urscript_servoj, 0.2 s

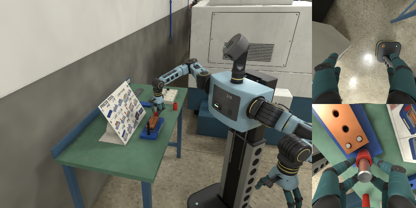R joints 84 115 -98 125 -97 77 -99, 279 -477 939, 1 -2 -100, 33 -94 2, 34, tips 18 -25 131, 19 25 131, -19 9 127, -19 -9 127. L joints 119 109 -98 119 -89 112 -80, 299 480 1081, 0 0 -100, 0 -100 0, 112, tips 19 66 131, 19 -66 131, -19 -66 131, -19 66 131. Torso joints 735. Base. Camera 892 756 1738, -39 -79 -47, -89 45 -3
servoj([1.4585, 2.0108, -1.7067, 2.1738, -1.6857, 1.3370, -1.7346]) # right
rq_move(177) # right
set_thumb([0.018, -0.025, 0.131]) # right
set_index([0.019, 0.025, 0.131]) # right
set_middle([-0.019, 0.009, 0.127]) # right
set_ring([-0.019, -0.009, 0.127]) # right
servoj([2.0818, 1.9102, -1.7122, 2.0773, -1.5502, 1.9516, -1.3880]) # left
rq_move(0) # left
set_thumb([0.019, 0.066, 0.131]) # left
set_index([0.019, -0.066, 0.131]) # left
set_middle([-0.019, -0.066, 0.131]) # left
set_ring([-0.019, 0.066, 0.131]) # left
set_torso([0.735])
set_base([0.000, 0.000, 0.0000])

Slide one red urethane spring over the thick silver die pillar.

servoj([1.4900, 2.0458, -1.5788, 2.1932, -1.6065, 1.4774, -1.7423]) # right
rq_move(135) # right
set_thumb([0.018, -0.034, 0.131]) # right
set_index([0.019, 0.034, 0.131]) # right
set_middle([-0.019, 0.029, 0.130]) # right
set_ring([-0.019, -0.028, 0.130]) # right
set_base([0.000, 0.000, 0.0002])
